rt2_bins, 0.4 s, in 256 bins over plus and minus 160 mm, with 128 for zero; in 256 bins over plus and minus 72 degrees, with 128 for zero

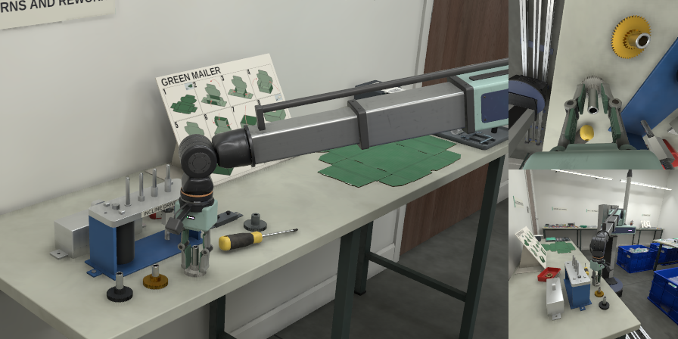R 705 -500 804, 0 0 -100, 38 -92 0, 26. Camera 1678 520 1581, -69 -62 -38, -68 73 5

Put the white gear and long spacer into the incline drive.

0 128 128 128 128 128 128 212
